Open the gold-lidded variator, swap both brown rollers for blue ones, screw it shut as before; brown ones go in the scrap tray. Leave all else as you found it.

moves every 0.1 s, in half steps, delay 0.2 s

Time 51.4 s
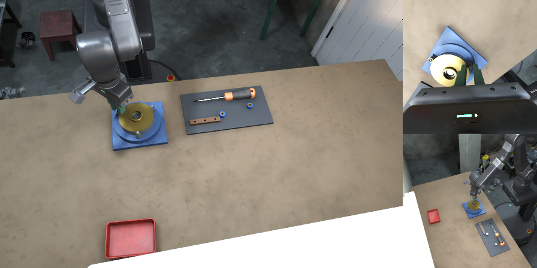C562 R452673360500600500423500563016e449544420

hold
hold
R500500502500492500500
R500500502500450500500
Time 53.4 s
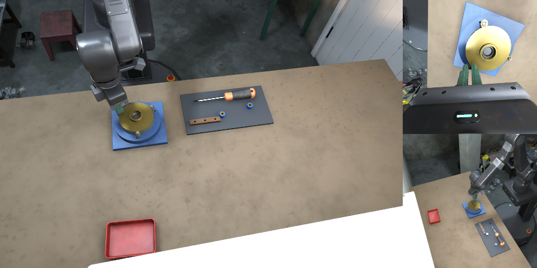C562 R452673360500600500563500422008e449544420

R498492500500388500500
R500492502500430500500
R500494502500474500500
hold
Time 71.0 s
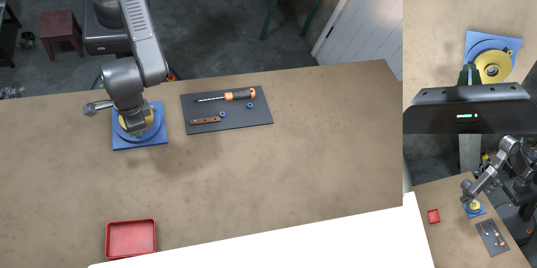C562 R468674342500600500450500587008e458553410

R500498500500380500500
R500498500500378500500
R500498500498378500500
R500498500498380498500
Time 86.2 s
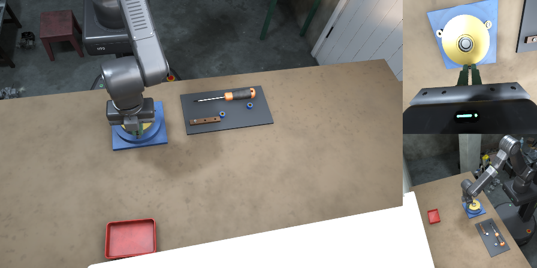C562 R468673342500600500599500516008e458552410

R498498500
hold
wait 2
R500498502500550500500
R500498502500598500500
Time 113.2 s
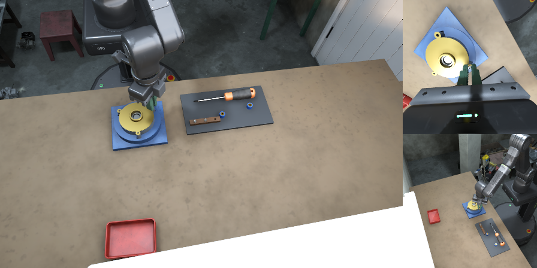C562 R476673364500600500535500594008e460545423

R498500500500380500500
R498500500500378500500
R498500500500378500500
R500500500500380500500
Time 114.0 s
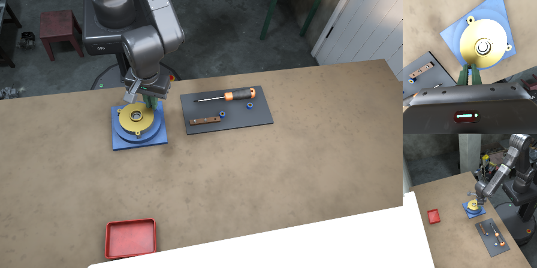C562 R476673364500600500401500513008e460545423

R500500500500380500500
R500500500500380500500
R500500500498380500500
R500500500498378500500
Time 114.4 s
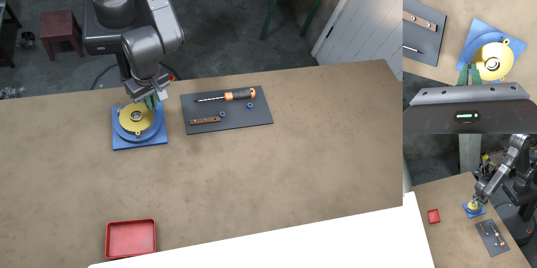C562 R476673364500600501428500431008e460545423

R500500500500378500500
R500498502500380500500
R500498502500380500500
R500498502500380500500
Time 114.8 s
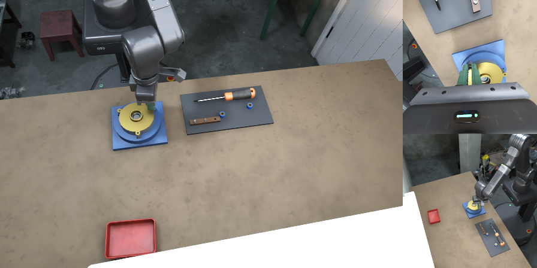C562 R476673364500600500521500402008e460545423

R500500502500380498500
R500500502500378498500
R500498502500378500500
R498500502500380500500
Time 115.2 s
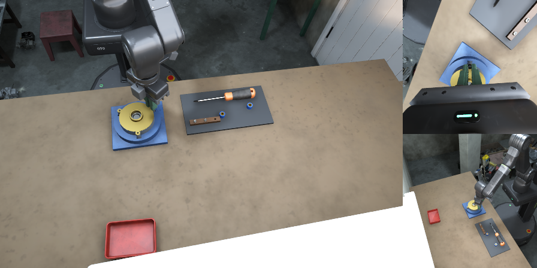C562 R476673364500600500584500445008e460545423

R498500502500388500510
R498500502500428500507
hold
hold
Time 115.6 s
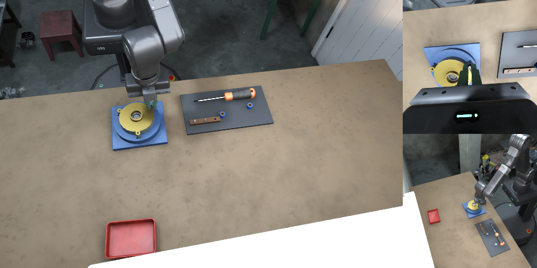C562 R476673364500600500597500525008e461545423

hold
hold
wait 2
R500498502500550500500
R500498502500600498500
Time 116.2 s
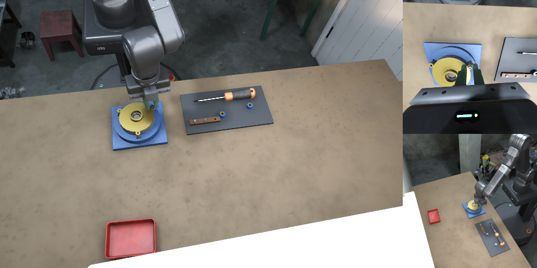C562 R476673364500600500595500530015e461545423

R498498502500618498500
R498498500500620500500
R498498500500620500500
R498498502500620500500
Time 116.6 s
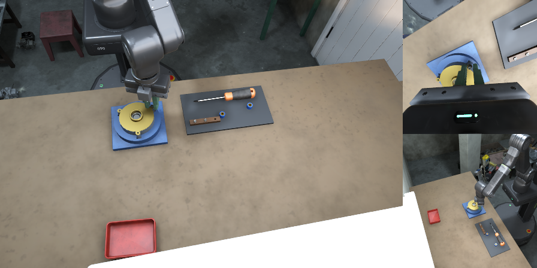C562 R476673364500600500596500473015e460545423

R498498502500622500500
R500500502500622500500
R500500502500620500500
R498498502500620500500
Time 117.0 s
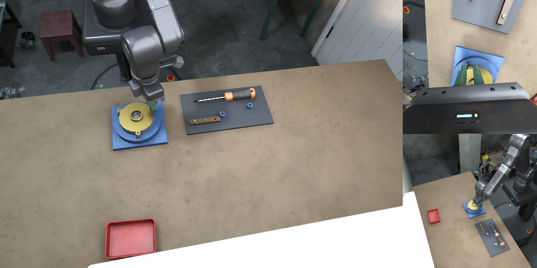C562 R476673364500600500538500408015e460545423

R498498502500620500500
R498498502500620500500
R498500500500622500500
R498498500500622500500
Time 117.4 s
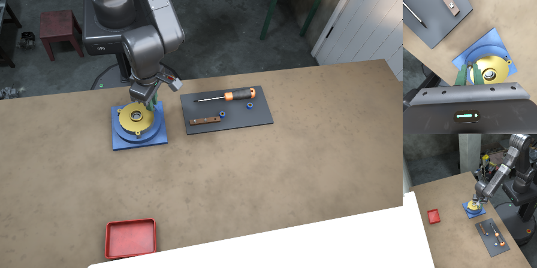C562 R476673364500600500442500418015e460545423

R498498502500620500500
R500498502500620498500
R500500502500620498500
R498498500500620500500
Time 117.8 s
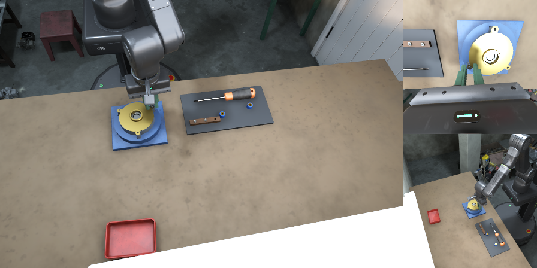C562 R476673364499600500401500483015e460545423

R498498502500622500500
R498498502500622500500
R498500502500620500500
R498500500500620500500
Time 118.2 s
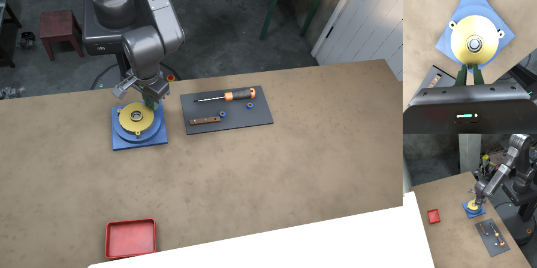C562 R476673364500600500426500567015e460545423

R498498502500620500500
R498498502500620500500
R500498502498622500500
R500498500498614500486
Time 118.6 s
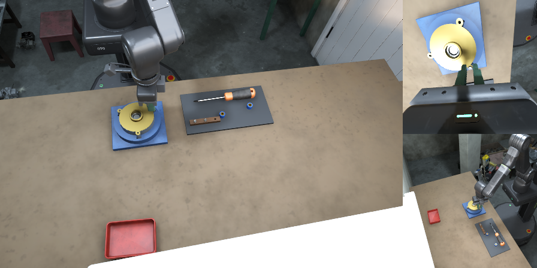C562 R476673364500600501506500600015e460545423

R498498502500570500500
R498500502500526500500
hold
hold
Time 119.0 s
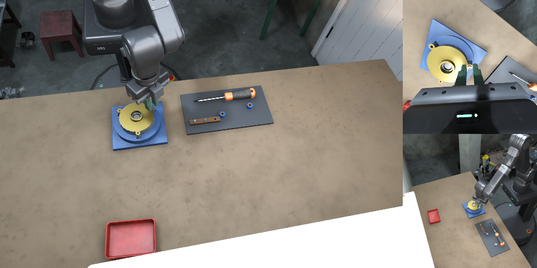C562 R476673364500600500572500569015e460545423

hold
R498498500500490500500
R498498500500450500500
R498500502500406500500
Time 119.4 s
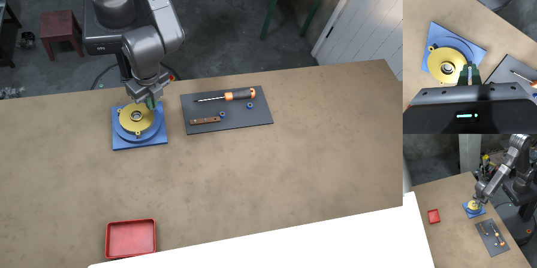C562 R476673364500600500574500568008e461545423

R498500502500384498500
R498500502500380498500
R498500502500380500500
R498500502500378500500
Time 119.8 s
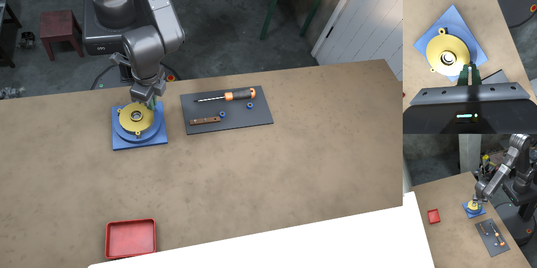C562 R476673364500600500513500599008e460545423

R500500500500378500500
R500500500500380500500
R500500500500380500500
R498500500500380500500
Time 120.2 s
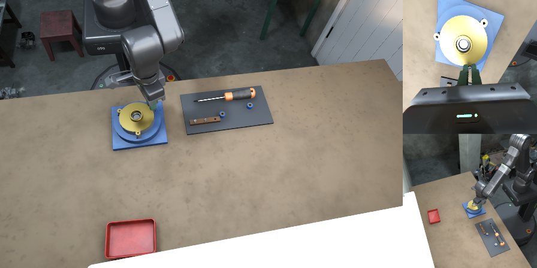C562 R476673364500600500439500579008e460545423

R498500500500378500500
R498500500500378500500
R498500500498380500500
R498500502498380500500
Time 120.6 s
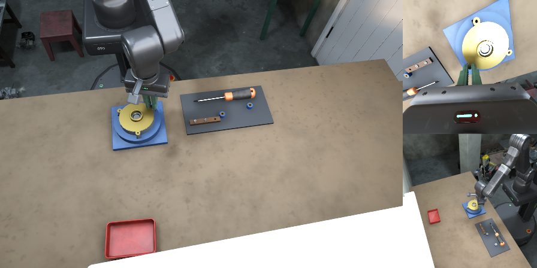C562 R476673364500600500400500502008e460545423

R500500502500380500500
R500498502500380500500
R498500500500378500500
R498500500500378500500
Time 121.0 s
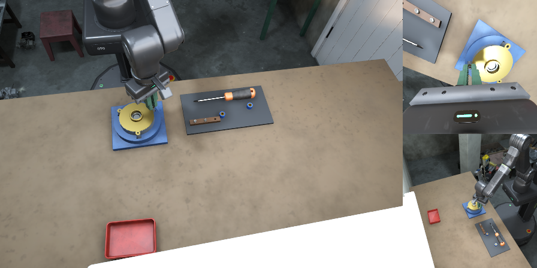C562 R476673364500600500436500423008e460545423

R498500502500380500500
R498500502500380500500
R500500502500380500500
R500500502500380500500
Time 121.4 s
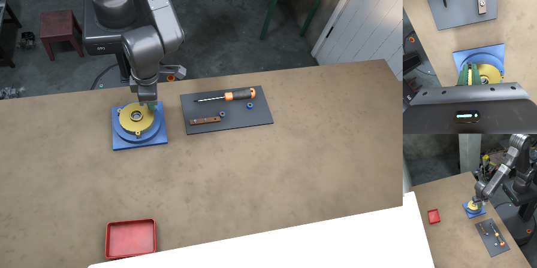C562 R476673364500600500521500402008e460545423

R500500502500378500500
R498500502500378498500
R498500502500380498500
R498500502500388500510
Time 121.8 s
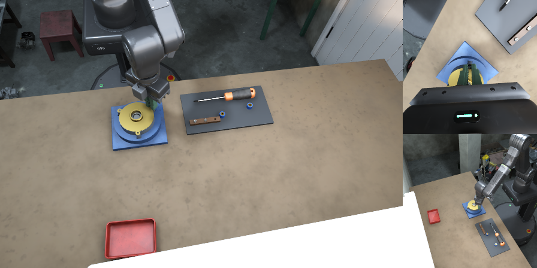C562 R476673364499600500589501455008e461545423

R500500500500428500508
hold
hold
hold
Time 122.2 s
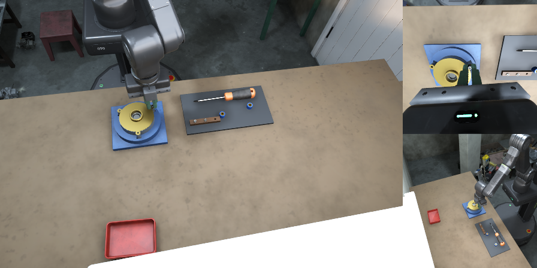C562 R476673364500600500596500528008e460545423

hold
hold
hold
R498500502
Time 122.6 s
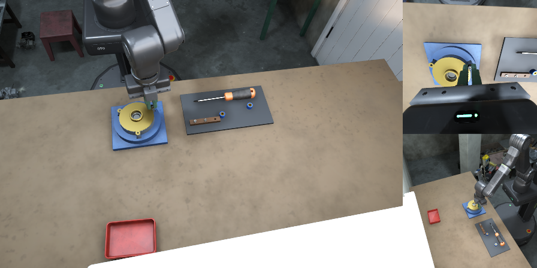C562 R476673364500600500595500530008e460545423

hold
hold
hold
R498498502500548500500
R498498502500598500500
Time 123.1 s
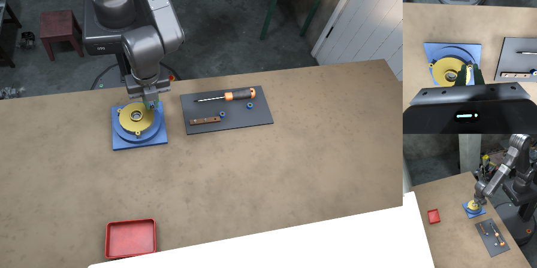C562 R476673364500600500596500529016e460545423

R498498500500620500500
R498498500500622500500
R500498502500620500500
R500498502500620500500
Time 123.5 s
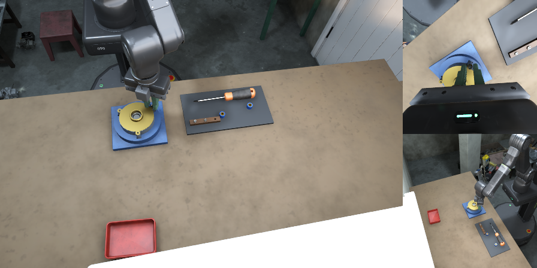C562 R476673364500600500592500462016e460545423

R498500502500620500500
R498500502500620500500
R498498502500620500500
R498498502500622500500
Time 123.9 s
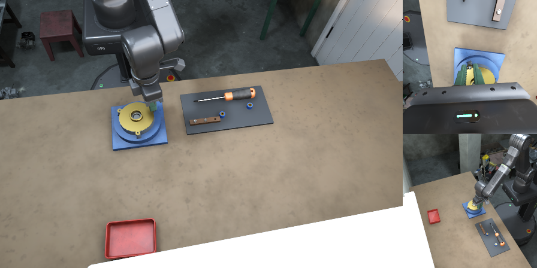C562 R476673364500600500528500404016e460545423

R498498500500622500500
R500498500500620500500
R500498502500620500500
R498500502500620500500
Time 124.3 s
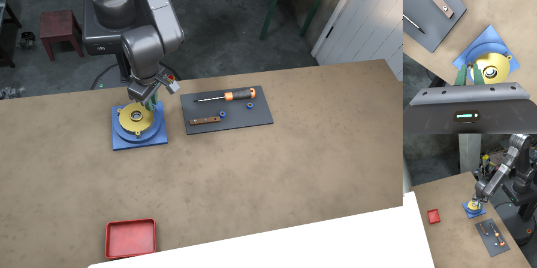C562 R476673364500600500442500418016e460545423

R498500502500620500500
R498498502500622500500
R498498502500622500500
R498498500500612500485
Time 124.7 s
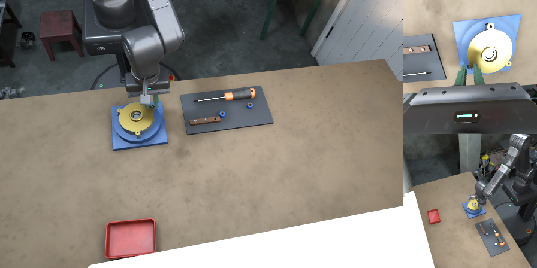C562 R476673364500600500400500494016e460545423

R498500500500570500500
R498500502500526498500
hold
hold
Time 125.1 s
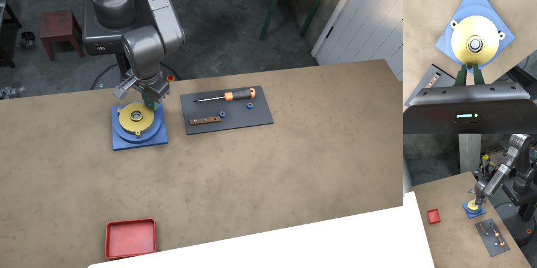C562 R476673364500600500417499556016e460545423

hold
R500498500500492500500
R500498500500450500500
R498498502500404500500
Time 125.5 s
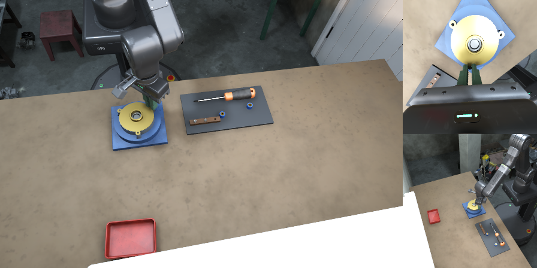C562 R476673364500600500417500556008e460545423

R498498502498384500500
R498498502498380500500
R498498502500380500500
R498498502500380500500
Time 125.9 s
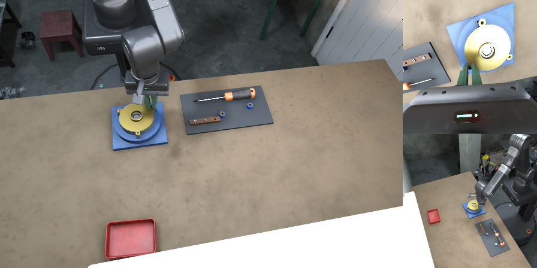C562 R476673364500600500400500490008e460545423

R500498500500380500500
R500498500500380500500
R498498502500378500500
R498498502500378500500
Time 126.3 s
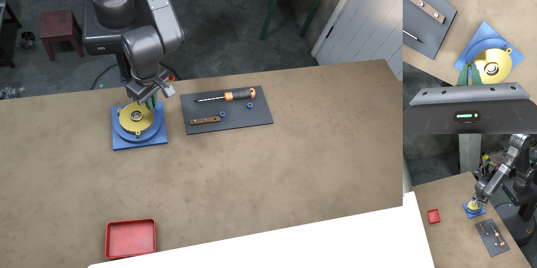C562 R476673364500600500445500416008e460545423

R498498502500380500500
R498498500498380500500
R498498502498380500500
R498498502500380500500
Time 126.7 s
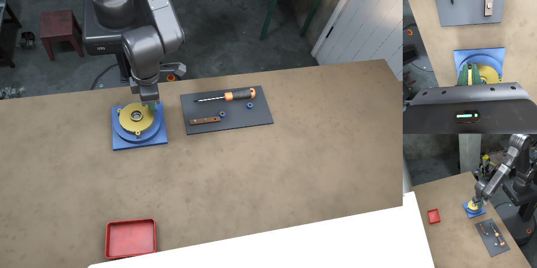C562 R476673364500600500542500409008e460545423

R498496500500378500500
R498494500500378500500
R498492502500380500500
R500494502500388500500
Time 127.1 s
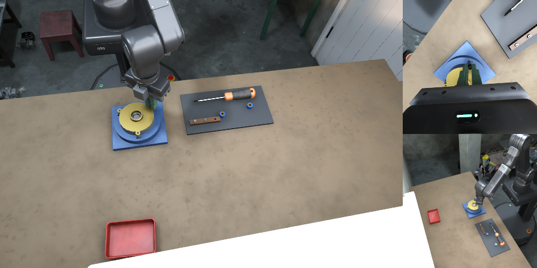C562 R476673364500600500594500466008e460545424

R500494502500430500500
R498494502500474500500
R498496500
hold
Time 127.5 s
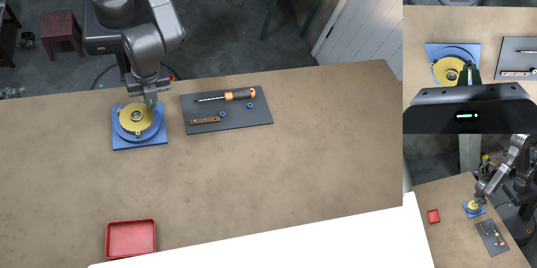C562 R476671364500600500595500530008e460544425

hold
hold
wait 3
R498488502
R502478502500504500500
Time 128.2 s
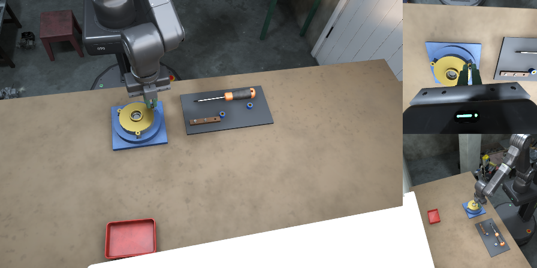C562 R476671364500600500595500530008e460544424

R527478500500526500500
R559484498500552500500
R589496493500574500500
R609508493500590498500
